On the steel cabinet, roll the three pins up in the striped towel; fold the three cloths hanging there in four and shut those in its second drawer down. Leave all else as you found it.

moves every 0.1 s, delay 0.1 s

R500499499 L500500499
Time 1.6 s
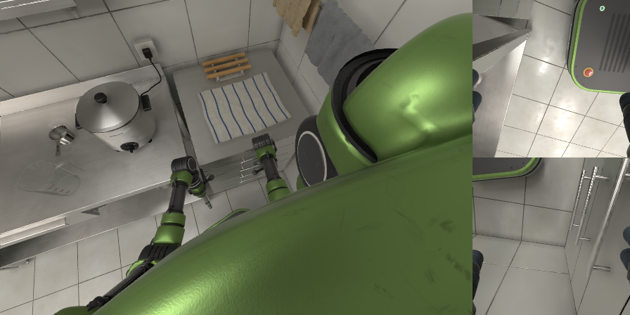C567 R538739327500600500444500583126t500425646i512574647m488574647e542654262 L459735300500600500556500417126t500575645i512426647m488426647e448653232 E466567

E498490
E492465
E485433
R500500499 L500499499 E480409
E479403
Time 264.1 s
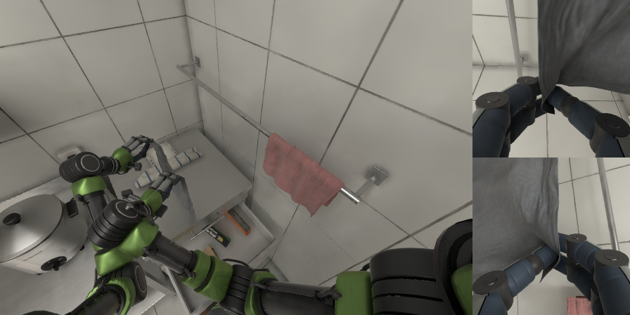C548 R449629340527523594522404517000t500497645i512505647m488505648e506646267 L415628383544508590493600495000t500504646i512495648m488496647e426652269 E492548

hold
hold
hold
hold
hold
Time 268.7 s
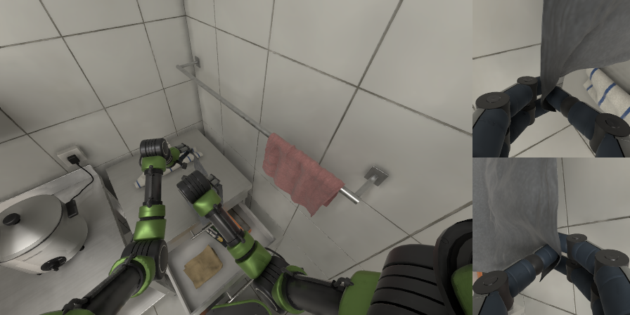C548 R480667363530562573553426541000t500497645i512505648m488504648e529654274 L446667406538552577456583466000t500504646i512495648m488495648e440645286 E492548

R519521513495504502500 L520520513497500505500
R515516510496503502500 L515516510497500504500
R511510507 L511511506498500503500
R507506504498501501500 L506506503
hold
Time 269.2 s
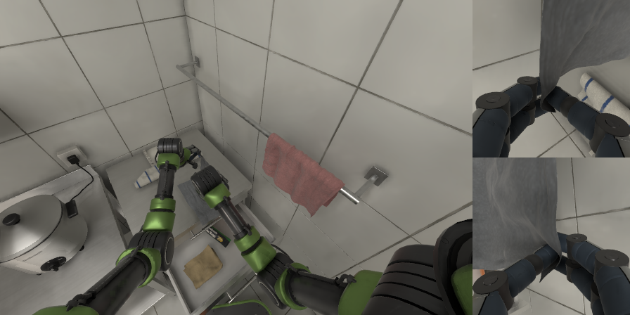C548 R485674367531566568556429543000t500498645i512505648m488504648e531654275 L452673410535557575452579463000t500504646i512495648m488495648e443642290 E492548

L502500500
R500499499
L501499499
hold
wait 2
L500499499
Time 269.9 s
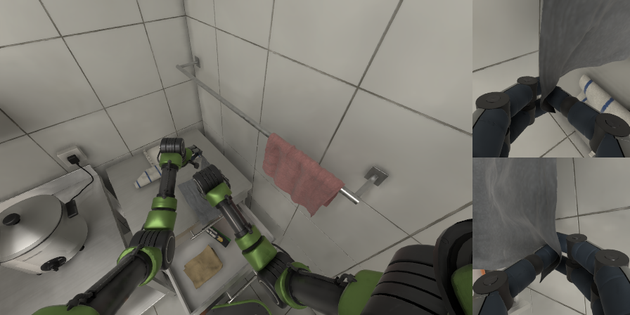C548 R486674367531567568556430543000t500498645i512505648m488504648e531654275 L452674411535557575451579462000t500504646i512495648m488495648e443642290 E492548

R500499499 L499499499
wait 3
R498502497 L498502497
R496505494500500501500 L495505495
R491511490500499502500 L490511491499501501500
R487516486500499503500 L485516488498501501500
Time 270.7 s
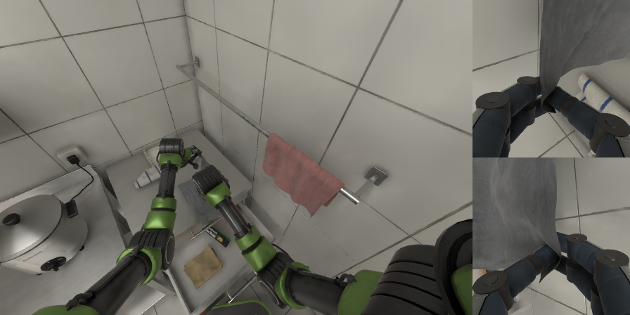C548 R484676366530567568557430544000t500498645i512505648m488504648e531655274 L450675409535557574451579462000t500504646i512495648m488495648e443643289 E492548

R484520483499498504500 L482520486497502501500
R483523482499498504500 L480522485
R483524482500498504500 L480523485498502501500
R484525482501498503500 L481525485498502500500
R484525483 L482525487
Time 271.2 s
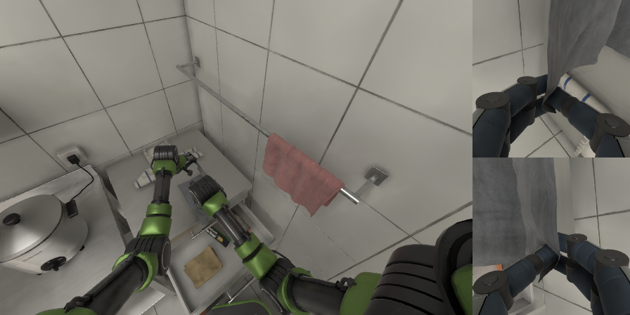C548 R478684361526568568559433545000t500498645i512506648m488504648e533656270 L444683405536560572449577461000t500504646i512495648m488495648e440645285 E492548

R486526483501498502500 L483525487499501500500
R486526484501498502500 L483525487499501500500
R488526485502498502500 L484525488499501500500
R489525487502498501500 L486524490499501500500
R491525488 L489524492499501500500
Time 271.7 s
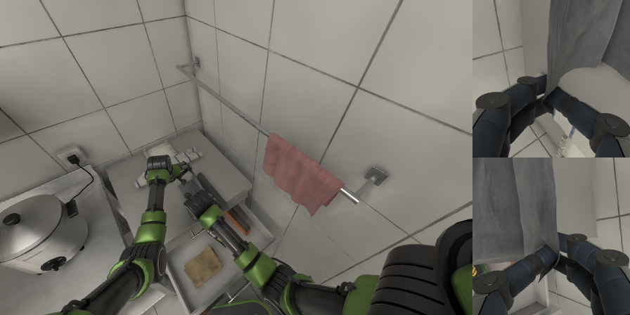C548 R471695355522567570559433545000t500498645i512506648m488504648e534657267 L437695399538561570449577461000t500504646i512495648m488495648e437647281 E492548

R493524490501499499500 L491523494
R495524492501499499500 L493522495500501499500
R496523493501500499500 L494522496
R497521494501500499500 L494520497
R497517495501500499500 L495516498
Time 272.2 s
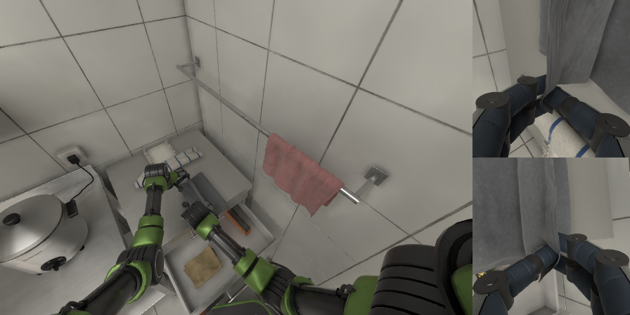C548 R469704352523566571558432545000t500498645i512506648m488504648e534657266 L434704397539561569449577461000t500504646i512495648m488495648e436648281 E492548

R498513496501500499500 L497511498
L498505500500500501500
R501504497
L500499501
hold
